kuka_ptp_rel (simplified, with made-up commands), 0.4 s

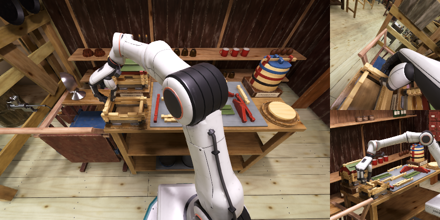R joints -31 26 77 15 73 -93, 545 445 144, -1 -1 -100, -2 100 -1, 13, tips 21 50 176, 33 84 178, 9 84 178, -15 61 79, -31 60 72. Torso joints 369. Base. Camera 21 158 634, 67 -1 -74, -1 -100 0

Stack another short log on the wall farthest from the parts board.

PTP_REL {A1 -0.80, A2 1.05, A3 -0.06, A4 0.49, A5 -1.29, A6 0.35}
GRIP(0.0)
